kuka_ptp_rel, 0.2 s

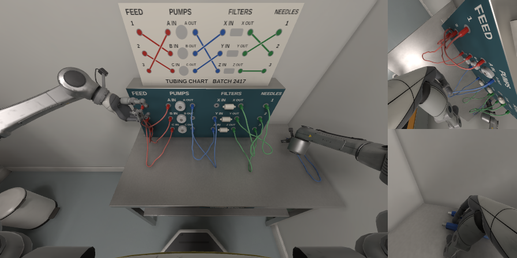R joints 44 68 -73 68 -159 44 -24, 679 -625 9, 66 5 -75, 6 -100 -1, 17, tips 16 27 122, 17 74 124, 7 47 80, -11 43 71. L joints 46 75 -42 102 -58 64 -67, 553 183 361, 0 -99 -13, -11 -13 99, 17, tips 16 -27 122, 17 -74 123, 7 -47 80, -11 -43 72. Torso joints 785. Base. Head 0 46. Camera 136 -1 685, 69 0 -72, 0 -100 0

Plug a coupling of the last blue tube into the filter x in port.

R: PTP_REL {A1 -0.25, A2 -0.64, A3 0.05, A4 -0.38, A5 -0.58, A6 0.08, A7 0.45}
R: GRIP(17.0)
L: GRIP(16.7)
